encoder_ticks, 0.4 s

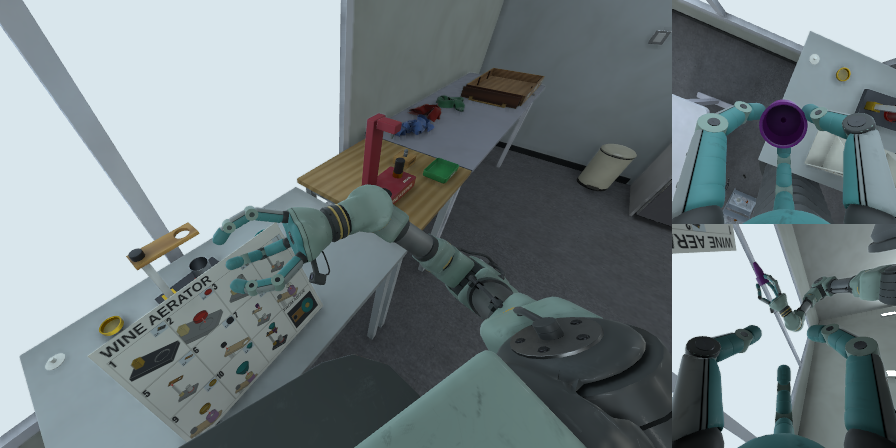R joints 31 39 -25 129 -84 57 90, 372 -26 391, 0 100 0, -61 0 79, 60, tips 0 -38 146, 33 19 146, -33 19 147. L joints 86 74 -71 120 -152 129 -22, 444 442 323, 27 25 -93, 93 -32 18, 47, tips 0 31 146, 28 -16 146, -27 -16 146. Torso joints 448. Base. Head -29 44. Camera 98 -40 688, 63 -35 -69, -49 -87 0
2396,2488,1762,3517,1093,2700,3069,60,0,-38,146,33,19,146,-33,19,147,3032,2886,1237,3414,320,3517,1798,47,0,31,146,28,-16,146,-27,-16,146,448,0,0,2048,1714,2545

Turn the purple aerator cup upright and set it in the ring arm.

2396,2488,1762,3518,1093,2699,3069,59,0,-38,146,33,19,146,-33,19,147,3032,2886,1237,3415,320,3517,1798,33,0,16,141,11,-3,139,-8,-4,138,448,0,-1,1887,1716,2545
